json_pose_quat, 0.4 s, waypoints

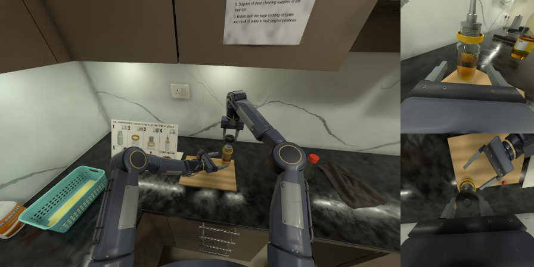R 628 -188 226, 0 0 -100, 21 98 0, 51. L 608 -149 78, 39 -91 -17, -92 -39 0, 95. Base. Camera 62 -4 679, 80 -3 -59, -4 -100 0
{"right": {"position": [0.628, -0.188, 0.226], "rotation": [0.002, -0.106, -0.994, 0.000], "gripper": 0.051}, "left": {"position": [0.608, -0.149, 0.078], "rotation": [0.354, 0.638, -0.422, 0.538], "gripper": 0.095}, "base": [0.000, 0.000, 0.000]}

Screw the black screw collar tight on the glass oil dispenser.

{"right": {"position": [0.623, -0.186, 0.190], "rotation": [0.003, -0.106, -0.994, -0.002], "gripper": 0.045}, "left": {"position": [0.623, -0.187, 0.071], "rotation": [0.354, 0.638, -0.421, 0.538]}}
